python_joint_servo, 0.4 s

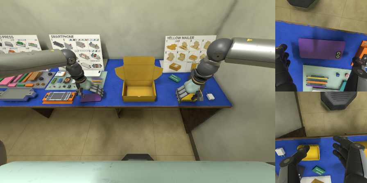R joints 115 53 -120 117 -75 9 60, 468 -287 142, 0 0 -100, -2 100 0, 64, tips 0 -42 145, 23 41 146, 0 40 146, -23 40 146. L joints 99 46 -120 86 -67 8 44, 567 347 45, 0 0 -100, -7 100 0, 126, tips 0 94 134, 23 -92 135, 0 -92 135, -23 -91 135. Torso joints 722. Base. Head 0 52. Camera 130 0 642, 61 0 -79, 0 -100 0
right.servo_j([2.007, 0.930, -2.091, 2.037, -1.308, 0.155, 1.043])
right.gripper.move(0.064)
right.move_thumb(0.000, -0.042, 0.145)
right.move_index(0.023, 0.041, 0.146)
right.move_middle(0.000, 0.040, 0.146)
right.move_ring(-0.023, 0.040, 0.146)
left.servo_j([1.728, 0.806, -2.097, 1.501, -1.168, 0.135, 0.761])
left.gripper.move(0.126)
left.move_thumb(0.000, 0.094, 0.134)
left.move_index(0.023, -0.092, 0.135)
left.move_middle(0.000, -0.092, 0.135)
left.move_ring(-0.023, -0.091, 0.135)
torso.move(0.722)
base.move(0.000, 0.000, 0.000)
head.move(0.001, 0.907)

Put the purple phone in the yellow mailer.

right.move_thumb(0.000, -0.042, 0.144)
right.move_index(0.023, 0.040, 0.146)
right.move_ring(-0.023, 0.041, 0.146)
left.servo_j([1.676, 0.793, -2.100, 1.475, -1.126, 0.112, 0.755])
left.move_thumb(0.000, 0.094, 0.133)
left.move_ring(-0.023, -0.092, 0.135)
